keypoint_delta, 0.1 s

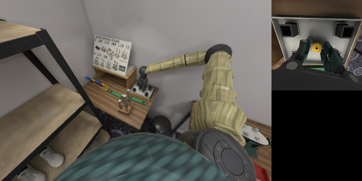R 70 708 659, 0 100 0, 74 0 -68, 38. Base. Head -25 48. Camera 754, 0 74 67, 100 0 0

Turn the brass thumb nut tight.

R499499500488501480513501522 B500500500 E500500
